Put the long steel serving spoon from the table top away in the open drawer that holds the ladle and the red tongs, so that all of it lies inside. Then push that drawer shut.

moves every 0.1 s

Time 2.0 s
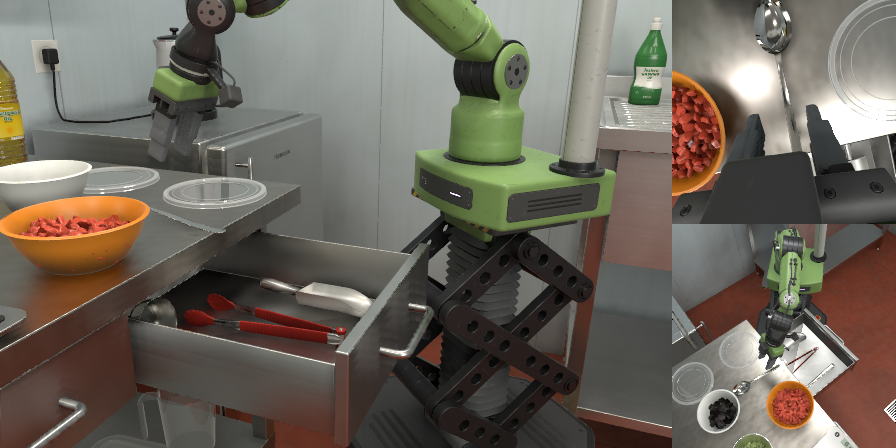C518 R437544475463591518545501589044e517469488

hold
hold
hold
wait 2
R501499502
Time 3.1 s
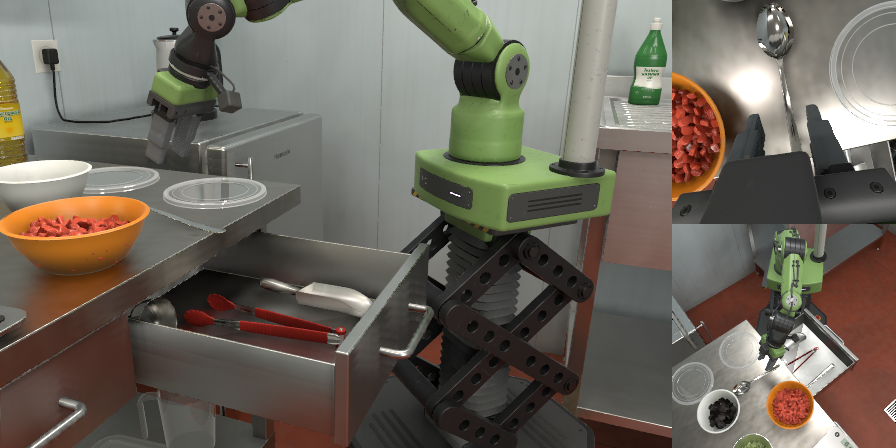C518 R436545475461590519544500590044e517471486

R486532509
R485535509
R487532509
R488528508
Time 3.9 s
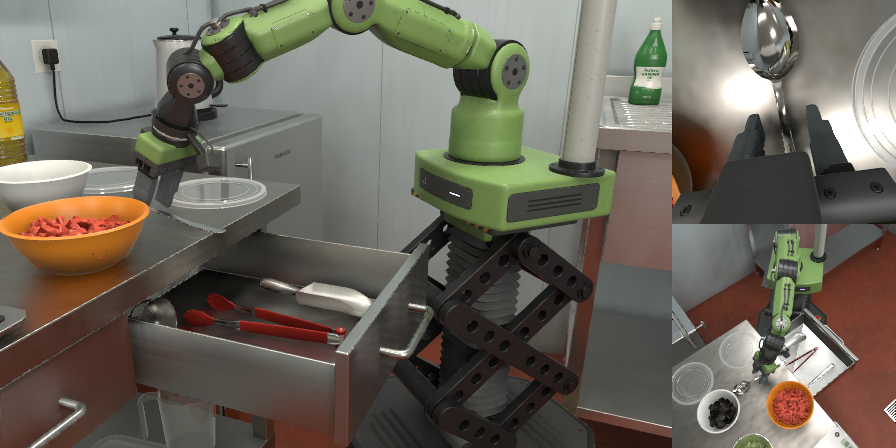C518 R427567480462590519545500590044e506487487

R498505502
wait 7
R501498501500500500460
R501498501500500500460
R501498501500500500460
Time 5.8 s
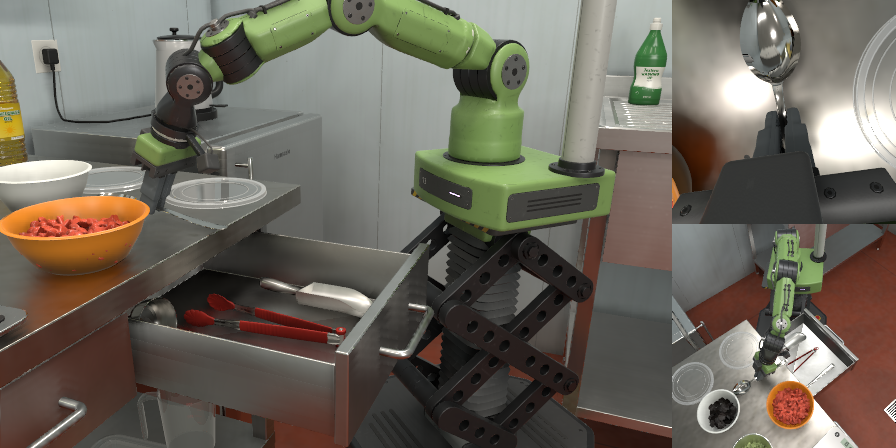C518 R428566480462590519544500590008e507486487

R521462490
R526464485
R532470479499499499500
R539480473499498497500
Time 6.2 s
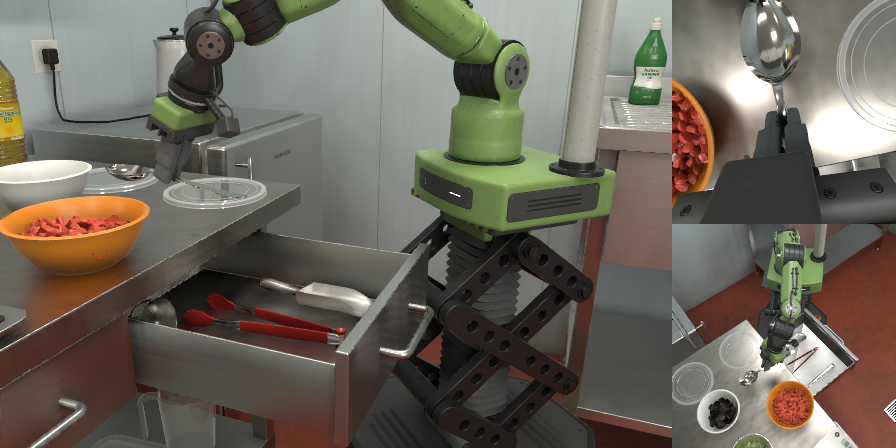C518 R436553475461590519544500590008e516473485

R544489470498498496500
R546498467498498495500
R547503466498498495500
R547505465498498495500
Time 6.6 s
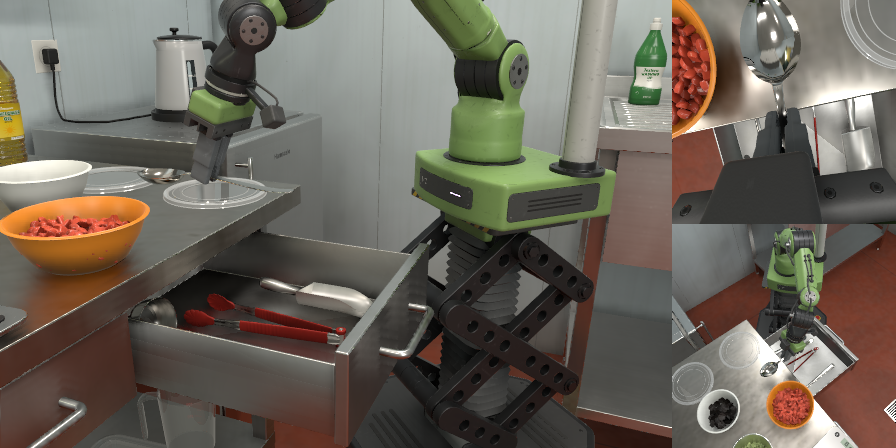C518 R456550460467593515541500591008e525466481

R547505466498498496500
R546505466498498496500
R545505467498498496500
R539503472499499496500
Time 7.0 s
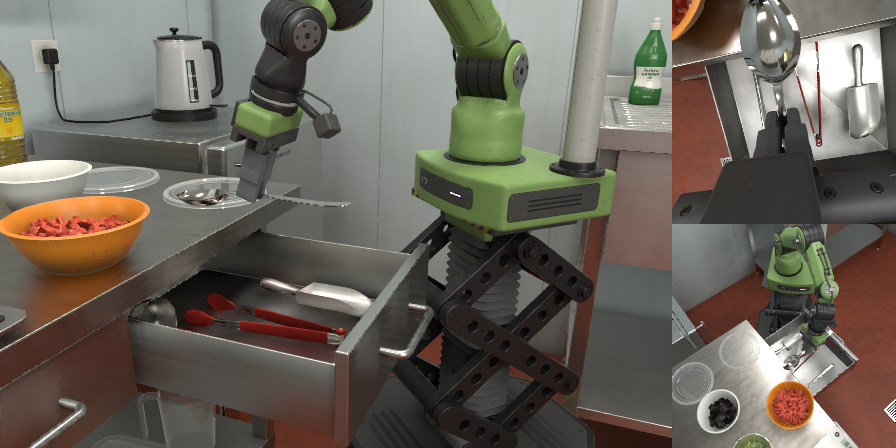C518 R475553446472595512539500592008e532464476

R530502478499499497500
R518501487
R509500495
hold
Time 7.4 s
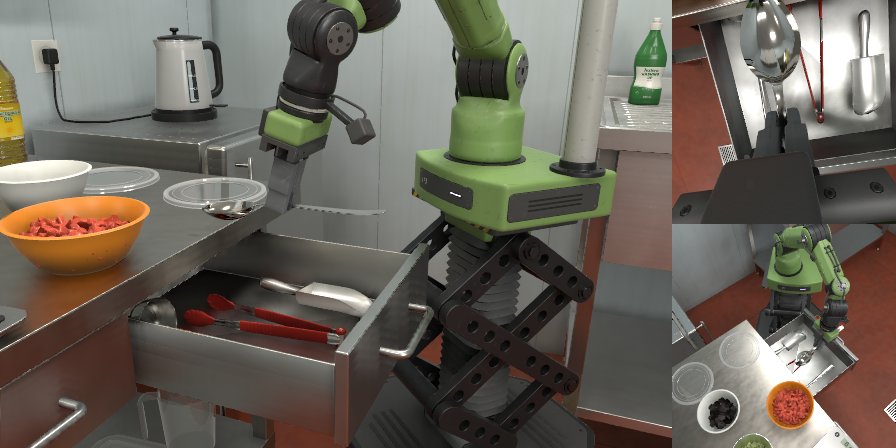C518 R483554439474596511538500593008e536464474

hold
hold
R500512501499500498500
R499526501498500497500
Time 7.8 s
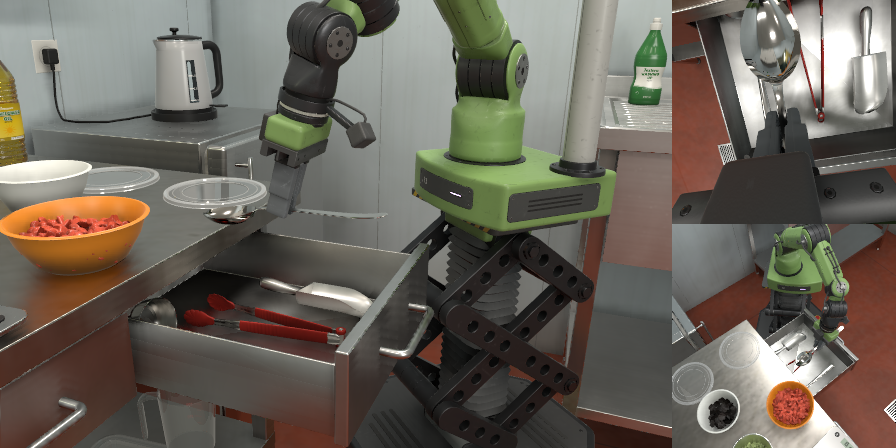C518 R484557439476597510538500593008e535465474

R499538501498500495500
R499541501497500495500
R498543502497499495500
R495541504497499496500
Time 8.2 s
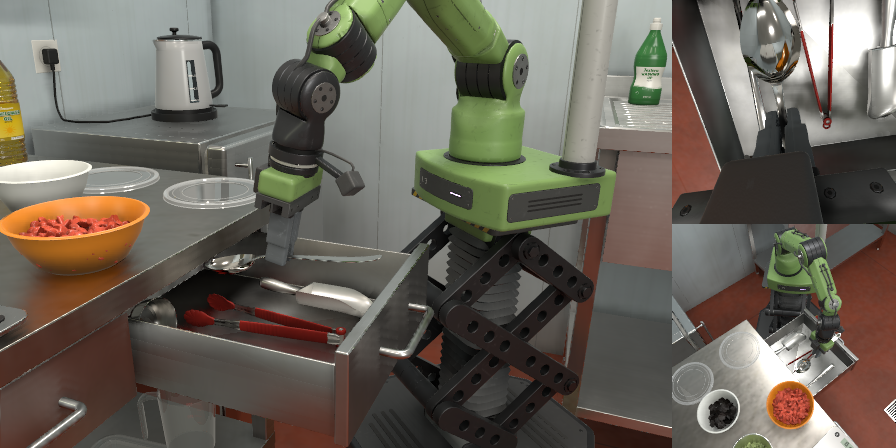C518 R483575439483598507537500593008e527474472

R489535505498500497500
R484530508
R481527509
R482527509500500501500
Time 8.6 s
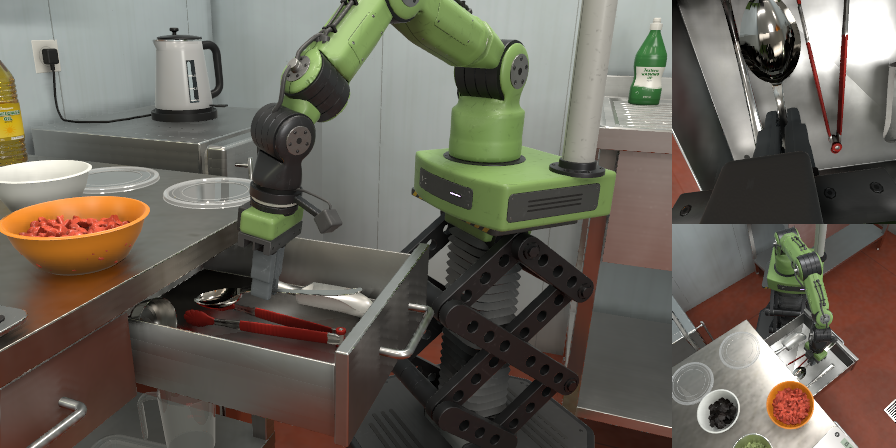C518 R476588442485599506537500593008e520484472

R485526507502500506500
R490526506504500511500
R495526503505500514500
R497527502506500514500e518527476
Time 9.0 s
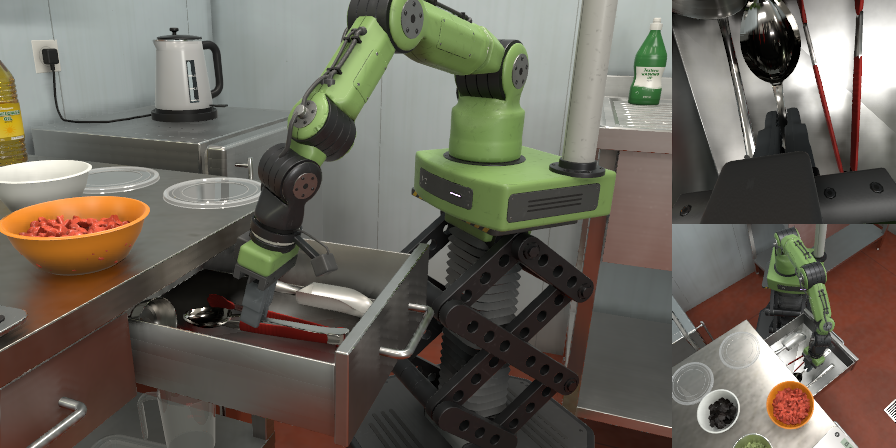C518 R472600444471595511538500593008e520494467

R497524502505500513500
R498519501504500511500
R499513502
R500509501
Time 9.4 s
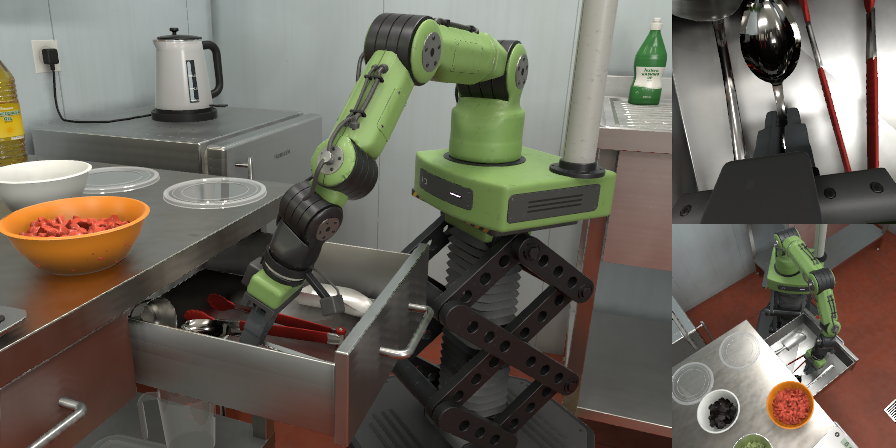C518 R471608444460590516538500593008e525503460

R500504501
hold
R501499501
hold
R501499501500500500523
hold
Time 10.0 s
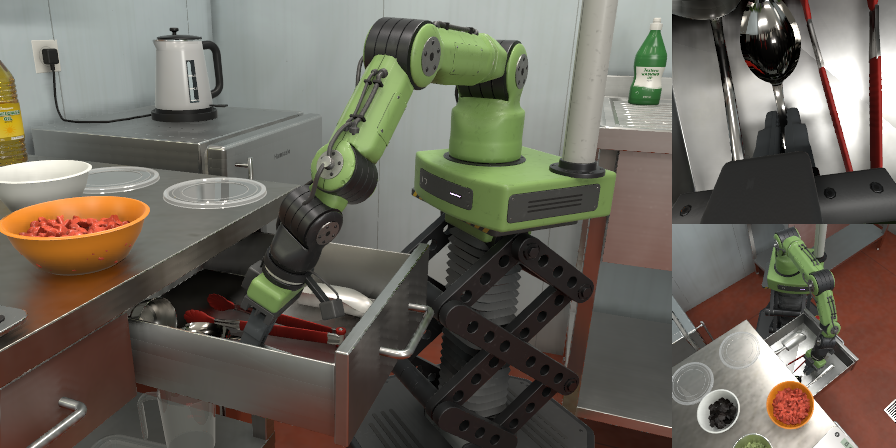C518 R471609444460590516538500593008e525505460

hold
hold
hold
hold
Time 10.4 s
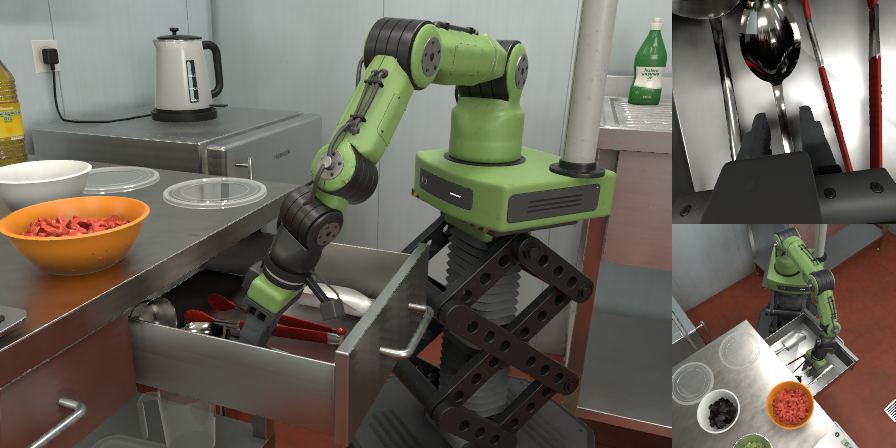C518 R471609444460590516538500593031e525505460

R500496501
R500484501
R501469501
R505454499
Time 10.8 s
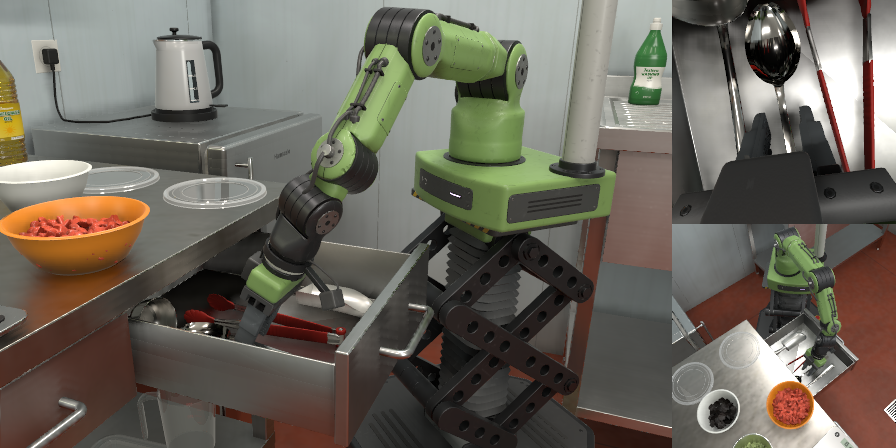C518 R471603444460590516538500593031e526500461

R512447498
R525449494
R537458491501500501500
R547470488
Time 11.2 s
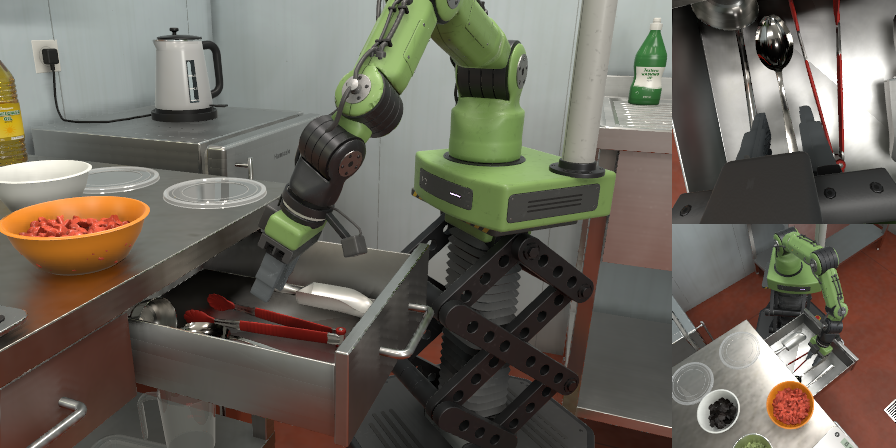C518 R480584441460590515537501593031e534482462

R552478487
R555483486
R556484486501500500500
R557488487501500501500
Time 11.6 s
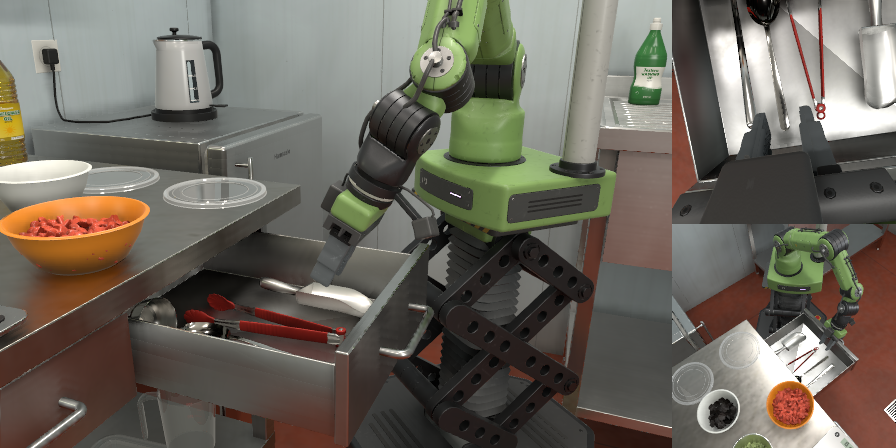C518 R502576436459590516537500593031e547474460

R558493487
R558501488
R557507489
R552518490501500501500
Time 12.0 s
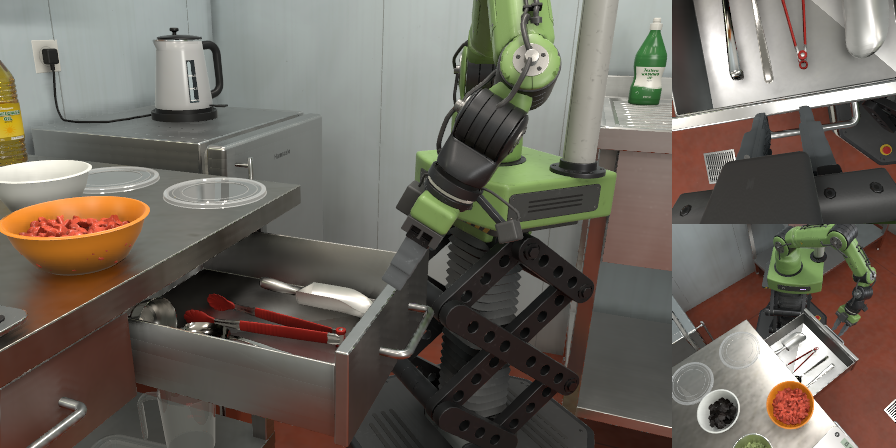C518 R525576430458589517537500593031e560473457

R546528492
R533541494
R518549497
R506549501
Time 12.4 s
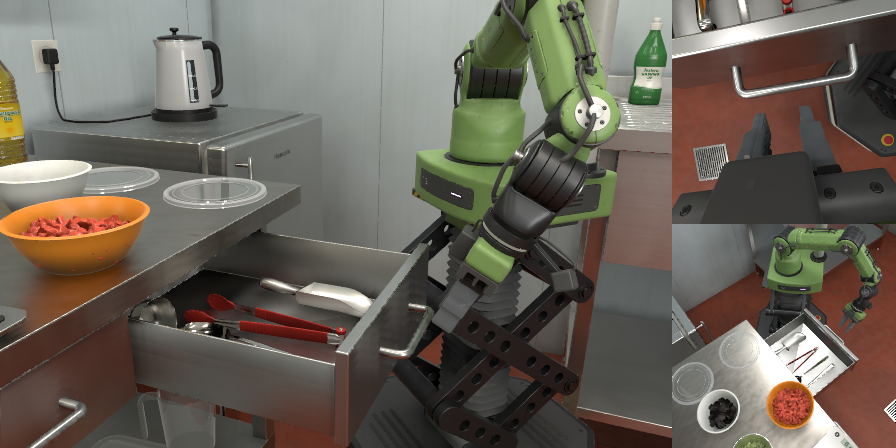C518 R539592428457589518537499593031e567487450

R498541502
R491525505
R487511506
R490502505
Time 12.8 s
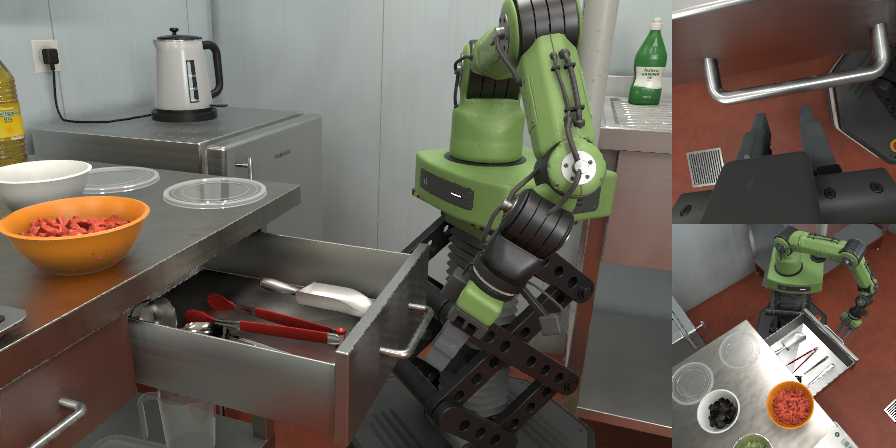C518 R537604429457589518537499593031e565496447

hold
hold
hold
R494498503
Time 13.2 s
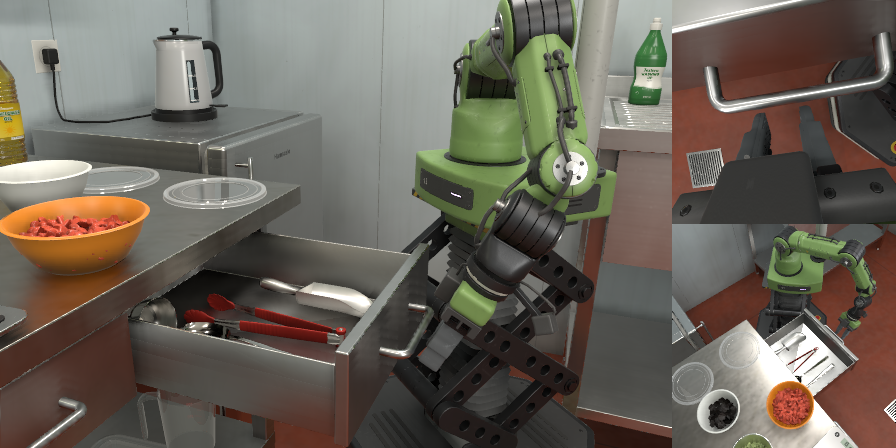C518 R536604429458589517537500593031e565496447

R488498506499501500500
R483498507
R481498508
R471497512
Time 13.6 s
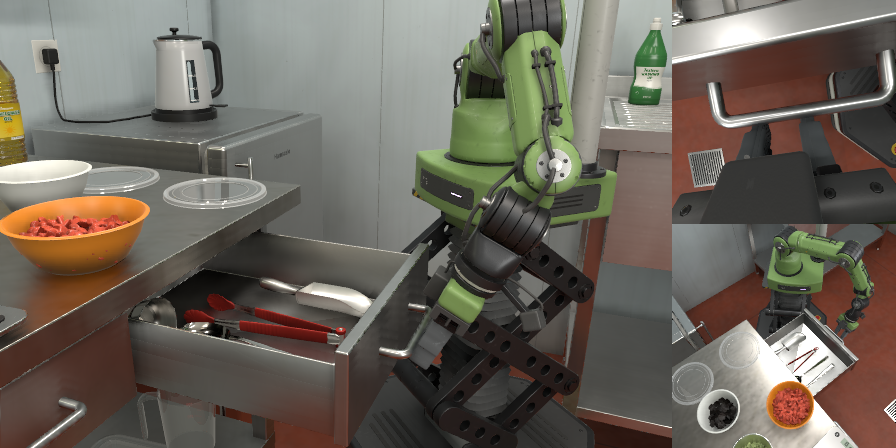C518 R532604430459590516537500593031e561495448

R459497517
R451497521
R448497522
R447497522
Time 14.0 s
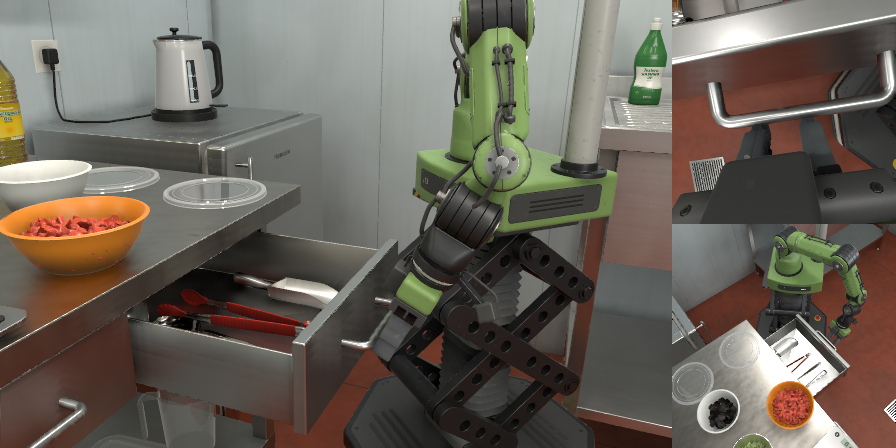C518 R518605436459590516537500593031e551494450

R448497522
R449497522
R448496523
R447496523
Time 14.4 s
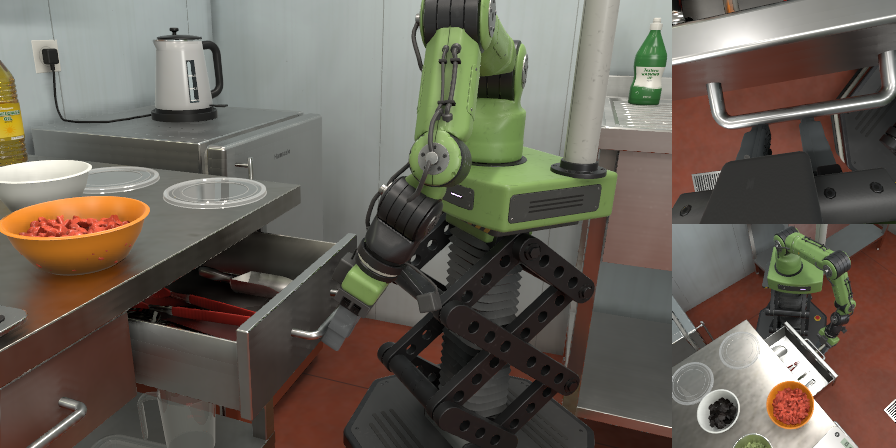C518 R500605443459590516537500593031e540494454

R448496523
R448496523
R448496523
R449496523
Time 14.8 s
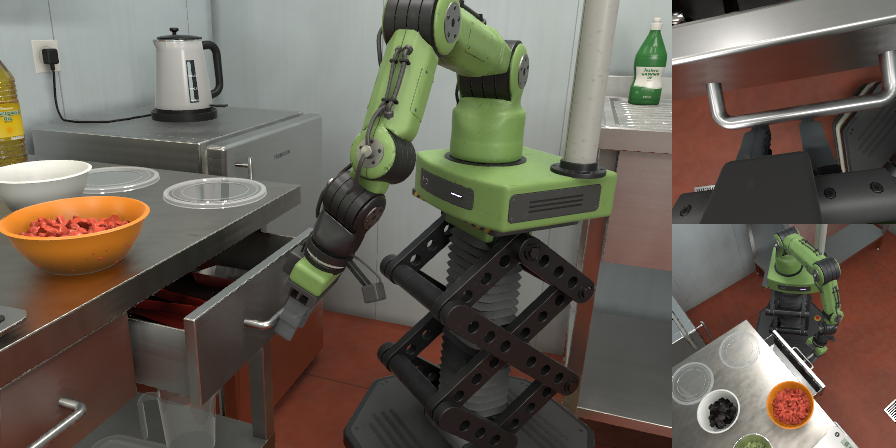C518 R483605450459590516537500593031e529495460

R452496522500501502500
R458496519
R465496517
R471496514
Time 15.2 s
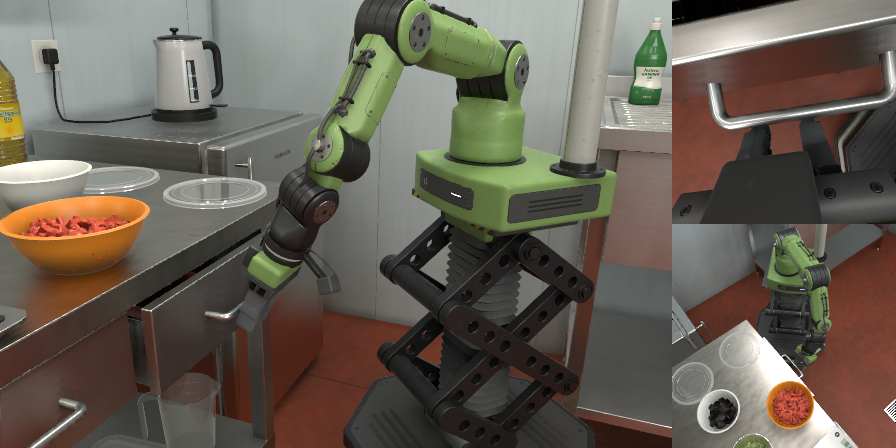C518 R468605456460590516537500593031e521497465

R474496513
R476496512
R479496511
R484495509
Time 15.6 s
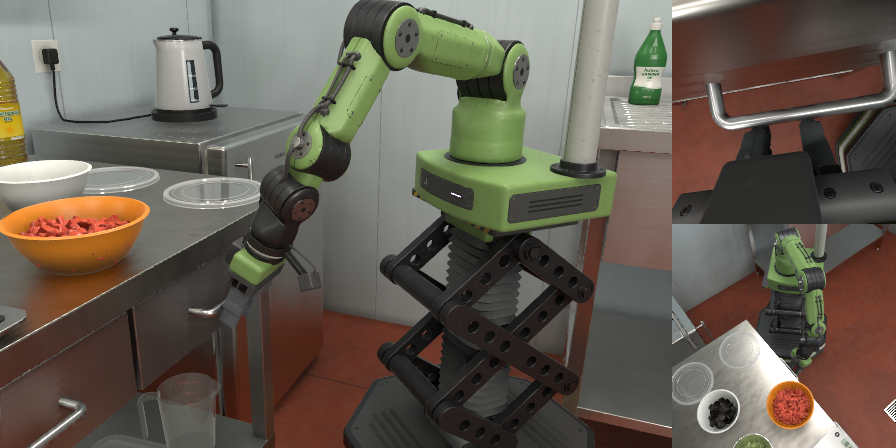C518 R463605458460590516537500593031e518499467

hold
hold
R499495503500501503540
R513493497500501503540
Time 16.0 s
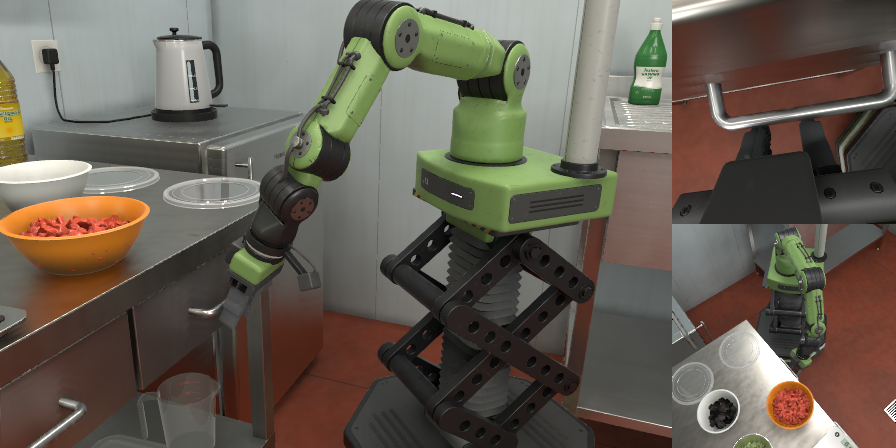C518 R463605458459590516537500593032e518499467

R529487490500501502540e522485485
R541482483500500501540
R541472483501500500540
R535465487501500500532
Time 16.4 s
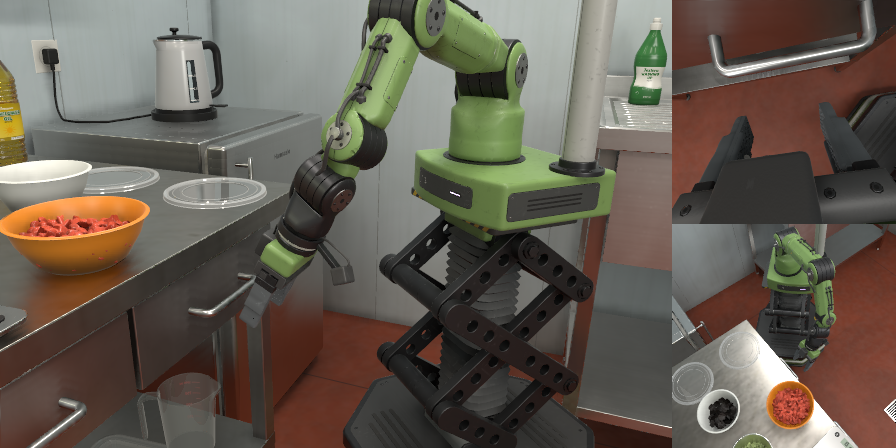C518 R476598453458589517538500593071e528490462

R525466491500500500500
R517475495
R508487499
hold
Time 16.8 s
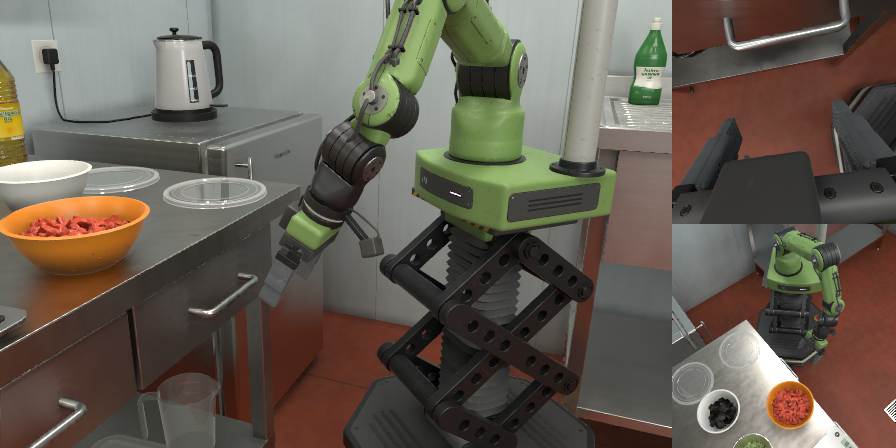C518 R484588450458589517537501593093e534481462

hold
hold
hold
hold
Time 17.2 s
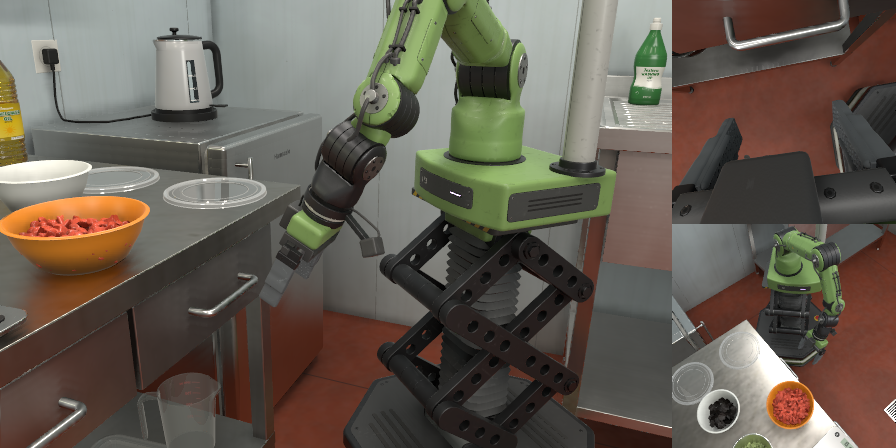C518 R484588450458589517537500593093e534481462

hold
hold
hold
hold
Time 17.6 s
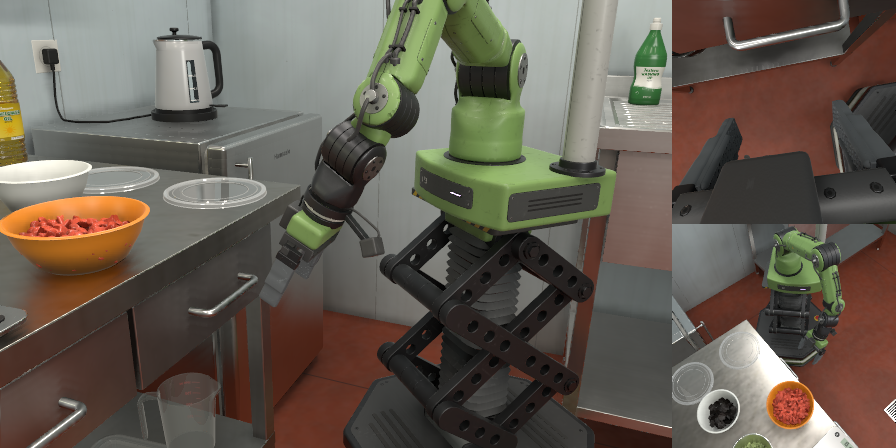C518 R484588450458589517537500593093e534481462

hold
hold
hold
hold
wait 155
done
